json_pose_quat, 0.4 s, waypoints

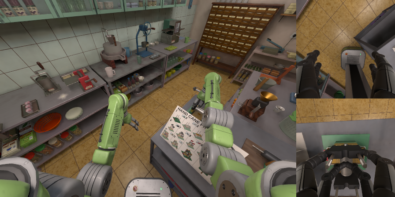R 641 -406 124, 0 0 -100, 68 -73 0, 74, tips 18 -45 146, 18 45 146, -18 5 146, -18 -4 146. L 435 149 134, 0 0 -100, 0 -100 0, 126, tips 18 74 147, 18 -74 147, -18 -74 147, -18 74 147. Base. Camera 115 -1 746, 69 1 -72, 1 -100 0
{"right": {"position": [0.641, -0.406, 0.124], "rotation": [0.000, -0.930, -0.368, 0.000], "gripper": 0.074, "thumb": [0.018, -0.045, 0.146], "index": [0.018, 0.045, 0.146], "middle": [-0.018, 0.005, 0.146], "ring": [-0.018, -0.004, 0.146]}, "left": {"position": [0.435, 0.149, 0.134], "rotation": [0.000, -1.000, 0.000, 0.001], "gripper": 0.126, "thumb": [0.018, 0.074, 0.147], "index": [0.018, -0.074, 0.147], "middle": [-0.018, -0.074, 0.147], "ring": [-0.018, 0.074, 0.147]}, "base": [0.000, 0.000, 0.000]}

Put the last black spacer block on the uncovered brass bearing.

{"right": {"position": [0.642, -0.406, 0.117], "rotation": [0.000, -0.930, -0.368, -0.002], "gripper": 0.060, "thumb": [0.018, -0.035, 0.145], "index": [0.018, 0.030, 0.145], "middle": [-0.018, -0.008, 0.140], "ring": [-0.018, 0.010, 0.140]}}
